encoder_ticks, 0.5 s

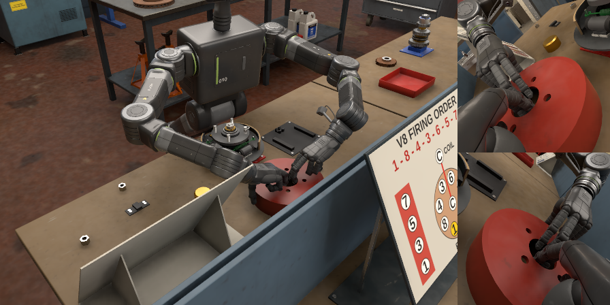R joints 88 46 -85 71 131 -67 -73, 562 -194 863, 1 21 -98, 5 98 21, 85, tips 14 -3 124, 23 97 126, 6 97 125, -10 40 66, -21 39 60. L joints 88 16 -83 62 120 -59 -59, 569 -51 864, -1 -21 -98, 4 98 -21, 85, tips 15 3 125, 24 -97 126, 6 -96 126, -10 -40 66, -22 -39 60. Torso joints 213. Base. Camera 1249 -764 1639, -69 44 -58, 55 83 -3
3055,2569,1080,2853,3538,1282,1212,85,14,-3,124,23,97,126,6,97,125,-10,40,66,-21,39,60,3046,2229,1109,2752,3415,1376,1378,85,15,3,125,24,-97,126,6,-96,126,-10,-40,66,-22,-39,60,213,0,0,2048

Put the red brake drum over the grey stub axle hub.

3054,2569,1081,2853,3538,1282,1212,76,15,2,124,23,94,125,6,92,125,-10,40,66,-21,39,59,3046,2230,1110,2752,3415,1374,1377,77,15,-1,125,24,-92,125,6,-93,126,-10,-40,66,-21,-39,59,213,0,0,2048
